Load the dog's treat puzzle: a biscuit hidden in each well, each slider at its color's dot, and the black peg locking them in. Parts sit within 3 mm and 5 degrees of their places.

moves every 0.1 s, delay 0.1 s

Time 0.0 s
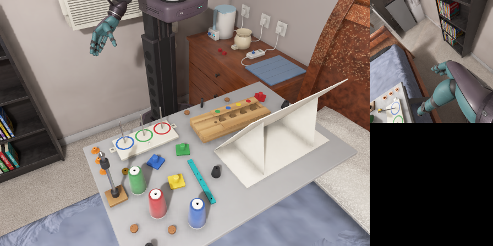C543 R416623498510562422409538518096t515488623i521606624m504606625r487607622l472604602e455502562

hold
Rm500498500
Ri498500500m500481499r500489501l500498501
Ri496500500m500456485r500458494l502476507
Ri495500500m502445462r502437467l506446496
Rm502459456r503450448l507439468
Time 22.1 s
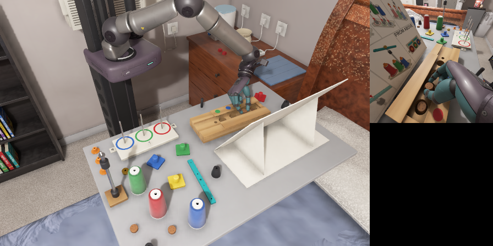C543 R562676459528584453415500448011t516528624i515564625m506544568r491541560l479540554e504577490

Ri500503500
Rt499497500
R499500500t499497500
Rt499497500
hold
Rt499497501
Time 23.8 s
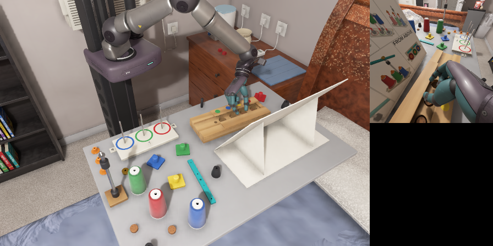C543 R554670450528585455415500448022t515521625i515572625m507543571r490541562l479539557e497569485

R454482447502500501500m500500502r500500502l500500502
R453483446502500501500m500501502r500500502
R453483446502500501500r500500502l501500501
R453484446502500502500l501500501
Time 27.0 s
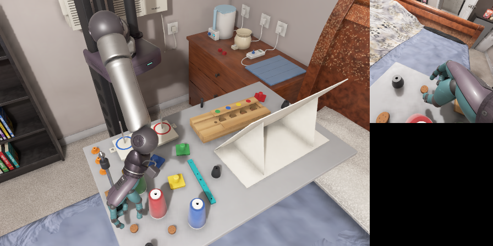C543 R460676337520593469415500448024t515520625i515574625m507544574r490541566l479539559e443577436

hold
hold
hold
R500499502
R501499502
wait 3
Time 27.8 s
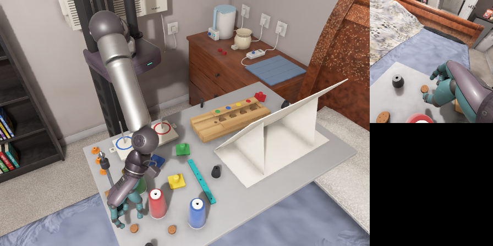C543 R460676338520593469415500448024t515520625i515574625m507544574r490541566l479539559e443577436

hold
R500505500t500503500i500498500
R501511499t501508499i501494499m500500498r500500498l500501499
R502516498t500503500i500499500m500499500r500499500l500501500
R502518497t500506499i500495500m500500498r500500499l500500499
R502516497t499503500i499498501m500500501r500500501l500500501
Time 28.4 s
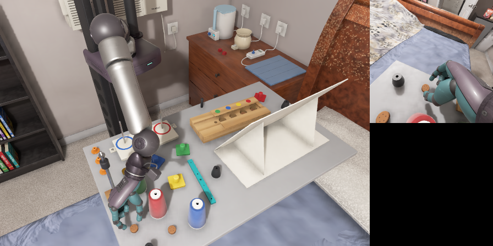C543 R461679337520593469415500448018t515524624i516570625m507543573r490540565l479540559e444581435

R501514498t500503500i500497500r500500501
R501509499t500502500i500496500
Rt500503500i500495500
hold
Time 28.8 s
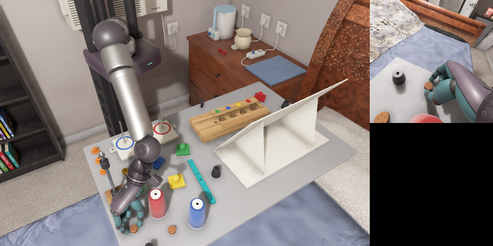C543 R461683336520593468415500448012t515528624i515566625m507544574r490540566l479539560e444584434

Rt500503500
Ri500496499
Rt501507498i501492497m500500497r500500497l500500498
R500502501l501500497
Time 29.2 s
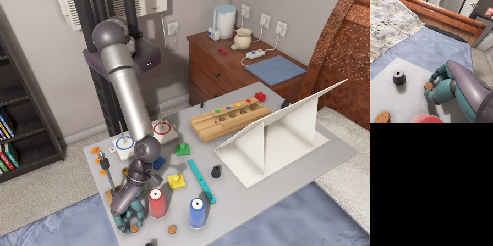C543 R461683336520593468415500448010t515529624i515563625m507544573r490540565l478539559e444584434

R500500501t501508498i501492498m500500497r500500497
R499496501m500500497r500500497l501501497
R499492501i501494499m500500497r500500497
R499480501i501495499m500500497r500500497l500500498e502488505
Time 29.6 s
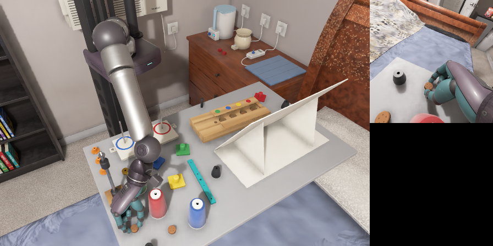C543 R461683336520593469415500448009t515530624i515562625m507544569r490540561l479540555e444583434

R500464501t500504499i500498499m500500497r500501497l500500498e499479508
R500449501t500503500r500501499
R500437501m500500499
R502436504m500500501l500500501
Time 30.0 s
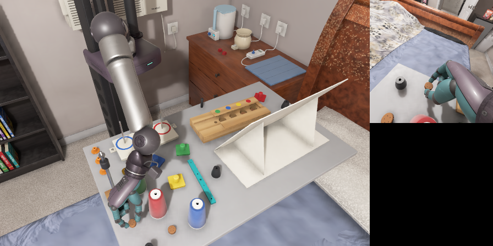C543 R461669336520593468415500448009t515530624i515563625m507544566r490541559l479540553e443575437

R505439510
R514453520
R524470533499500500500
R533487545
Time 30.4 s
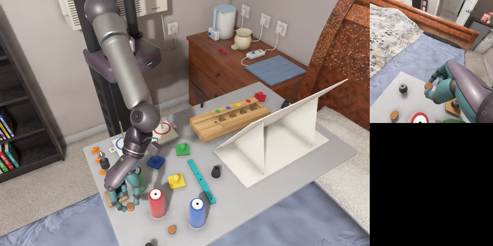C543 R465653341520593468415500448009t515530624i515563625m507544567r490541559l478540554e441564444

R538498553499500499500
R539504557499500499500
R540506558499500499500e525481525
R541507558
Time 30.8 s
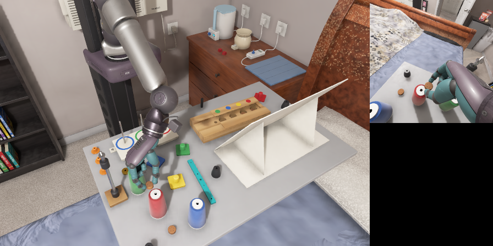C543 R478653358521592467415500448009t515530624i515563625m507544567r490541559l478540554e448556451

R541506558499500499500
R541506558
R541507558499500499500
R541507558
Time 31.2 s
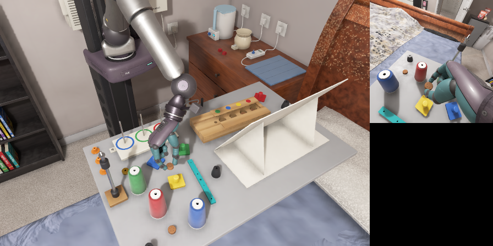C543 R491655376521591466415500448009t515530624i515563625m507544567r490541559l478540554e456552459

R541507557498500500500
R540506557
R541506557498500499500
R541507558
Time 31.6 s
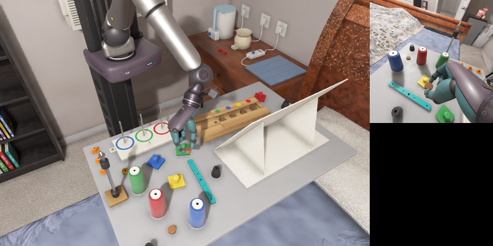C543 R505658394521591464415499448009t515530624i515563625m507544567r490541559l478540554e463551465

R541507558
R540507558499500499500
R540507557
R540507557499500499500
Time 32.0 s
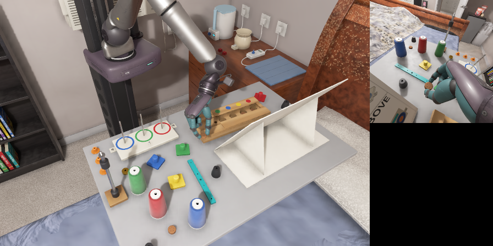C543 R520660415523590462415500448009t515530624i515563625m507544567r490541559l478540554e471552470

R540507557499500499500
R541507557499500499500
R541507557499500499500
R541507557499500499500
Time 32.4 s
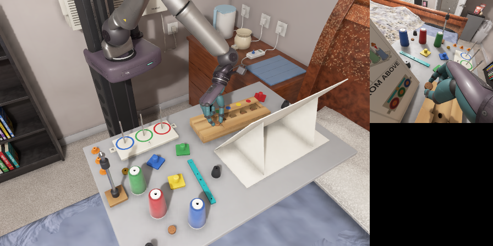C543 R532662430523589462415500448009t515530624i515563625m507544567r490541559l478540554e481556475

R540507558e532517524
R537510554499500499500
R534515549499500499500
R526519537
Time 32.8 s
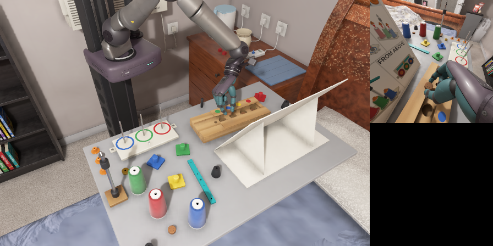C543 R545666448524589460415500448009t515530624i515563625m507544567r490541559l478540554e491562482

R516520523
R506516511
R501510504
hold
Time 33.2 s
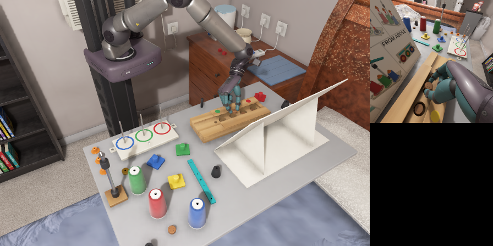C543 R550671454524589460415500448009t515530624i515563625m507544567r490541559l478540554e496567485

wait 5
R498499499
hold
hold
R499503500
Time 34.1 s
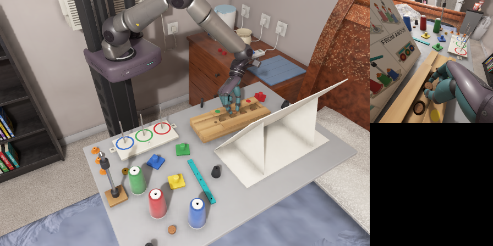C543 R550672454524589460415500448009t515530624i515563625m507544567r490541559l478540554e496568485

R499508501
R499511501
R499511501t500503499i500498500r500500501
R499507500t500501500i500499500r500500501
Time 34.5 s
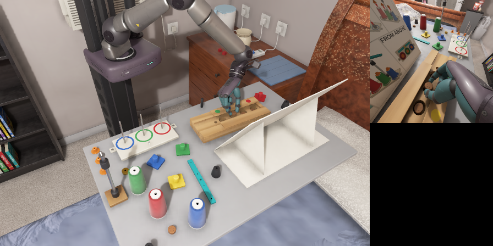C543 R550674454524589460415500448009t515530624i515563625m507544567r490541559l478540554e497569484

Rt500499500i500501500r500500499
Rt500496500i500503500r500500499
hold
hold
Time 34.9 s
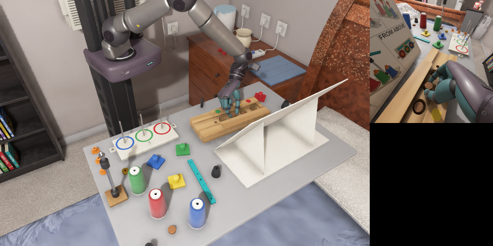C543 R550676454524588460415500448011t515529624i515566625m507544567r490541559l478540554e497570484

Ri500500499
Rt499498501i500499500
Rt499497501
hold
Rt499497500
Rt499497500
